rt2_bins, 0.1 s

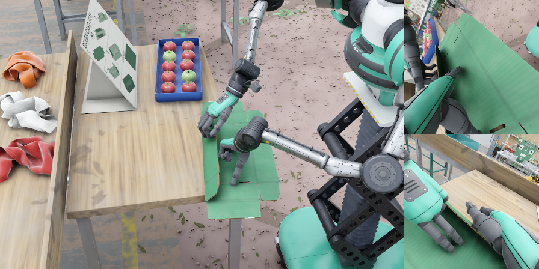R 487 -32 36, -3 26 -96, 98 18 1, 0, tips 64 96 80, 24 80 104, 4 85 111, -14 78 105, -32 68 91. L 484 95 1, 32 13 -94, 4 99 15, 96, tips 10 13 122, 27 -148 91, 3 -156 98, -10 -37 59, -21 -37 54. Base. Camera 729 1179 1003, -11 -78 -61, -99 16 -2

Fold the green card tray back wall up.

0 129 126 135 127 128 128 253 128 128 128 128 128 128 128 128 128 128 128 128 128 128 128 128 128 128 128 128 128 0 128 128 128 126 130 130 128 128 128 128 128 128 128 128 128 128 128 128
